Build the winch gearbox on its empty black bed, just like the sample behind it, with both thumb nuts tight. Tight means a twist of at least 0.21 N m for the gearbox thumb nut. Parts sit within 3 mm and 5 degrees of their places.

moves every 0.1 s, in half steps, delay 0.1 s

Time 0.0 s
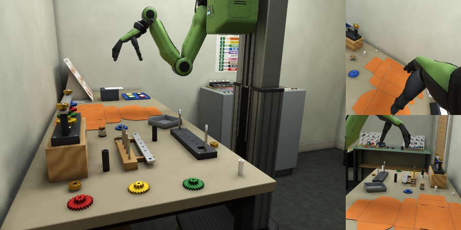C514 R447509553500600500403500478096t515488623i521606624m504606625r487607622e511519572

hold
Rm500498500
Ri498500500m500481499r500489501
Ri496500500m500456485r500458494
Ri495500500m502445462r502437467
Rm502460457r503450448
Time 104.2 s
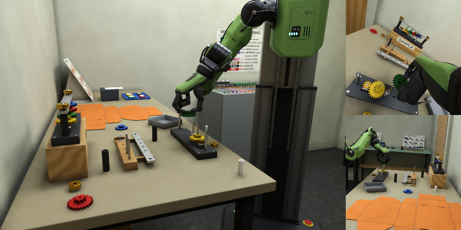C514 R512552456500600500401500484009t518529607i518562608m506545563r490543556e533535527

R502500499500498500500
R509504495501488502500
R514510493501476502500
R518516492499470504500
R516518492499470504500
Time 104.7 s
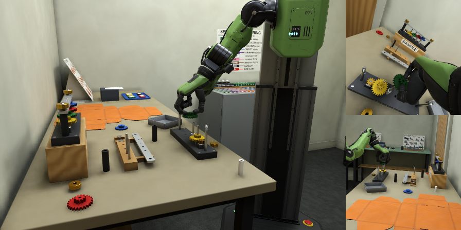C514 R514553455499600500404499472009t518529607i518562608m506545563r490543556e534535529

R513522495499476503500
R508526497501484502500
R504518499500492500500
hold
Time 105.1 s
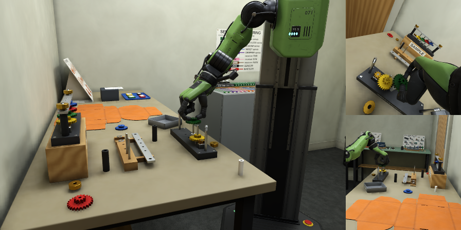C514 R516558454497600500409497458009t518529607i518562608m506545563r490543556e536536534

hold
hold
R500520500493504498500
R499540503487506494500
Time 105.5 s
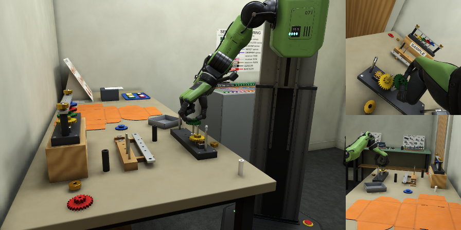C514 R516559454497600499409497458009t518529607i518562608m506545563r490543556e536536535

R499544504490502495500
R501534502495496498500
R502520499497496499500t498502498r500501499
hold
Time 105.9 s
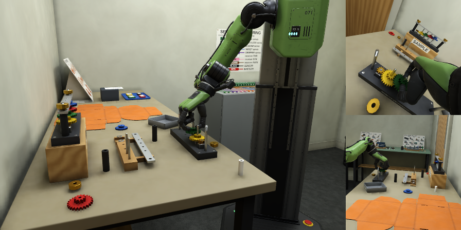C514 R516567454500600493409497458009t518529607i518562608m506545563r490543556e538536541

R500502500
hold
Rt500501499i501494497
Ri500497499
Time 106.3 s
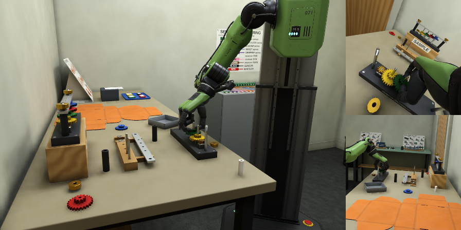C514 R516567454500600492409497458009t517529606i518562608m506545563r490544555e538536541

Rt500499500i500501500
Rt500498500i500502500
Rt500496501i500503500
Rt499496500i499504500
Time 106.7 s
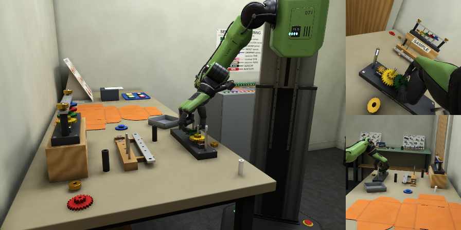C514 R516567454500600493409497458012t517527606i518563608m506545563r490544555e538536541

Rt499494501i499507500m500499504r500498504
Rt500494501i499507500m500499507r500497506
Rt500495500i499506500m500499507r500497507
Rm500500506r500499506
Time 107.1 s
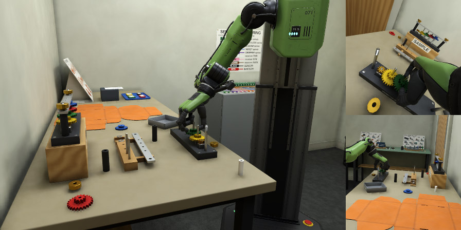C514 R516567454500600492409497458021t516521607i517570608m506543568r490541560e538536541

Rt501500499i500501500m500500505r500500505
Rt500502499i500498499m500500503
Rt501505499i501495498m500500499r500500499
Rt500506499i501494498m500500497r500500497
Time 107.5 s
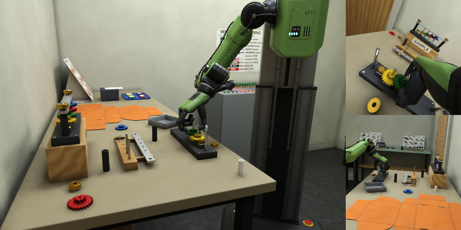C514 R516567454500600493409497458021t516521606i517571607m506543574r490540566e538536541

Rt500501501i500500501m500500501r500500501
R500498500t500500501r500500502
R500476500500506500500
R499450498500514500500
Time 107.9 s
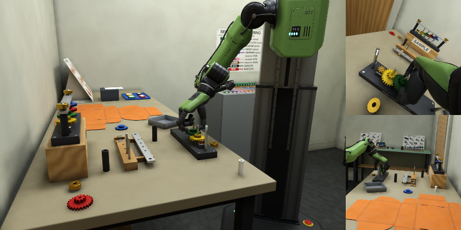C514 R516567454500600493409497459018t517523606i517570608m506543574r490540566e538536541

R486432490500524500500
R469428479501530502500
R442444461503528501500
R420468447503520503500
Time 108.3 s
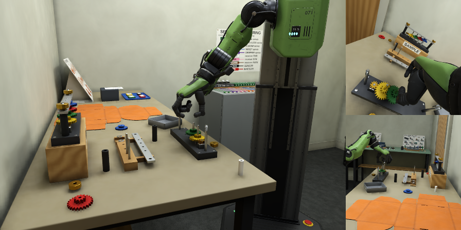C514 R512553451498600492403496475018t517524606i517570608m506543574r490540566e534535532

R407488441504510505500
R403496441504502505500
R401502441505496507500
R403506441503490508500
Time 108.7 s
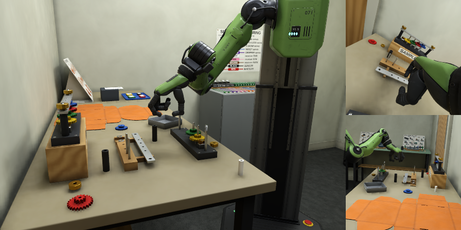C514 R493551438495600496402495481018t517524606i517570608m506543574r490540566e529532516

R403510441502488506500
R406512442502488506500
R419512450499488504500
R436510463499490504500
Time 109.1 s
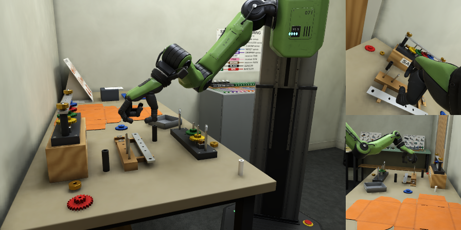C514 R473553426493600498404493474018t517524606i517570608m506543574r490540566e526526503

R461506480
hold
R498502501
hold
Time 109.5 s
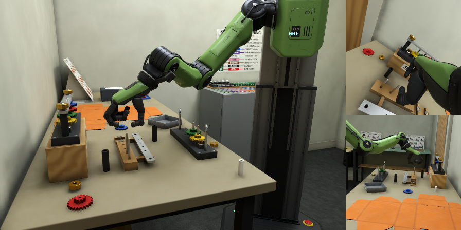C514 R466554422492600498405492471018t517524606i517570608m506543574r490540566e524523497

Rt500503500i500497500
R500508500t501505500i501495500
R500516500500498500500i501495500
R502524499500496500500i500495500
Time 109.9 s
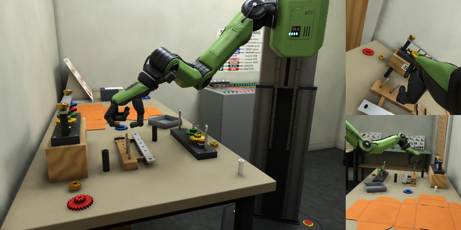C514 R466555422492600497405491470013t517527607i518567608m506543574r490540566e524523497

R502526499t500502500i500496500
R500528500498496501500
R500526500t500502500
R500520500500496500500t500499499
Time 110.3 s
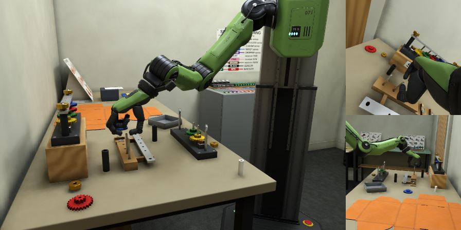C514 R466561422491600497406491468008t517530607i518563608m506543574r490540566e525525498

R500516500t500502499i501496499m500500498r500500499
Rt500501500i500499500m500501500r500499500
Rt500502500i500498499m500500499r500500499
R500500500i500501500m500500501r500500501
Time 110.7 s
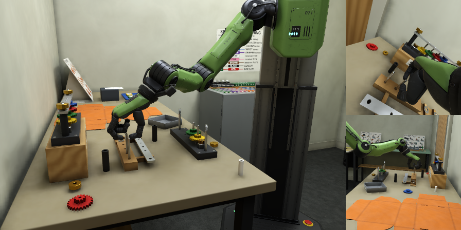C514 R466563422491600497406491466005t518532606i518561607m506543573r490540565e526526498

Rt500501500i500501500
Rt500502500i500498500
Rt500504500i500495500
Rt500504500
Rt500504500i501495500
Ri501495500
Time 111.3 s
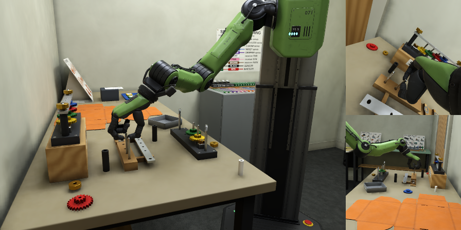C514 R466564422491600497406491466000t518535606i518557608m506543574r490540566e526526498

Ri501495500
Rt500498499i500499499r500500499
Rt500501498i500498498m500500498r500500497
Rt501504497i500497497m500500497
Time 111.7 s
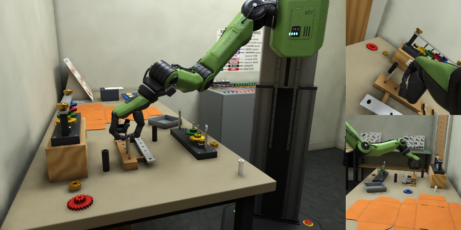C514 R466563422491600497406491466000t517536606i519554608m506543574r490540566e526526498

Rt501504498m500500497r500500497
Rt501505499i501496499m500500497r500500497
Rm500500497r500500497
Rm500500497r500500497
